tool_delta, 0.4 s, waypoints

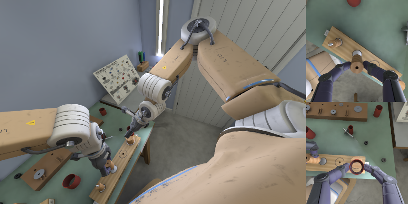R -110 445 274, -46 87 19, 38 0 92, 26, tips 0 -22 146, 0 21 146. L -192 501 137, -2 100 -1, -24 1 97, 23, tips 0 20 146, 0 -19 147. Base. Camera 616, 0 69 73, 100 0 0

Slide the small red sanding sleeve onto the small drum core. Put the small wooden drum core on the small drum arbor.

R500500500500500500486t500509497i500489496 L499500528500500517485t500491497i500513495 B500500500
